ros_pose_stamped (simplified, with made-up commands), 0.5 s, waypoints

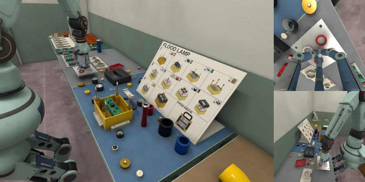R 321 216 68, 0 0 -100, -37 93 0, 8, tips 0 -11 146, 12 7 146, -10 5 146. Base. Camera 123 -700 459, 46 71 -53, 85 -52 5
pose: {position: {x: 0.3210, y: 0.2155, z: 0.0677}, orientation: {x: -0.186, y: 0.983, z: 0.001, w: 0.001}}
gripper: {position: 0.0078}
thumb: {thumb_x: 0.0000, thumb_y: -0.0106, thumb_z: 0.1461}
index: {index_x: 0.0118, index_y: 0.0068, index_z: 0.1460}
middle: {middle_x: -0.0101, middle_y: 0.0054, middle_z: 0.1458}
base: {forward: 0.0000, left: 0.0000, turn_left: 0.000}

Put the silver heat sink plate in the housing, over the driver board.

pose: {position: {x: 0.3249, y: 0.1026, z: 0.1556}, orientation: {x: -0.179, y: 0.984, z: 0.000, w: -0.004}}
gripper: {position: 0.0100}
thumb: {thumb_x: 0.0000, thumb_y: 0.0093, thumb_z: 0.1340}
index: {index_x: -0.0132, index_y: -0.0082, index_z: 0.1280}
middle: {middle_x: 0.0129, middle_y: -0.0086, middle_z: 0.1278}
